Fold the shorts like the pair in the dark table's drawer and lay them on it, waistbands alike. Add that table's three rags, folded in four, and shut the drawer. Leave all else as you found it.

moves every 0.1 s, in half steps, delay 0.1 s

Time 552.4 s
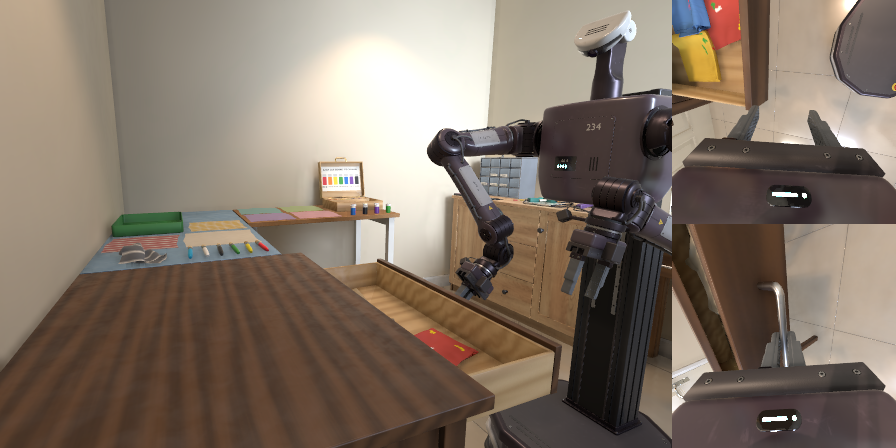C509 R578603500433568471563573528010e582490544 L626569438473596496589526537070e719555459

R440498477496504505500
R440498477498504506500
R438498476497502507500
R438498476
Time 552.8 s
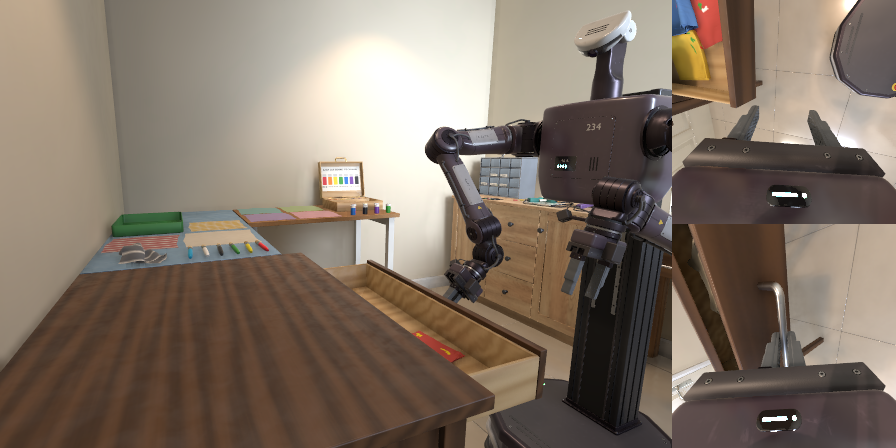C509 R568603496432567471561574527010e581489546 L626569438473596496589526537070e719555459

R438498476496502505500
R440498477
R440498477498502506500
R442496478
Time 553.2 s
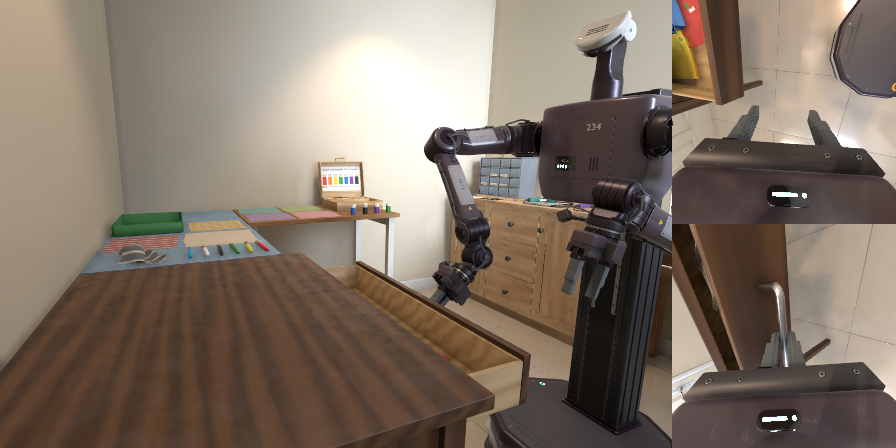C509 R558603491431565470560576526010e581489547 L626569438473596496589526537070e719555459

R442496478496502505500
R442496478495502507500
R444496479
R444496479498502506500
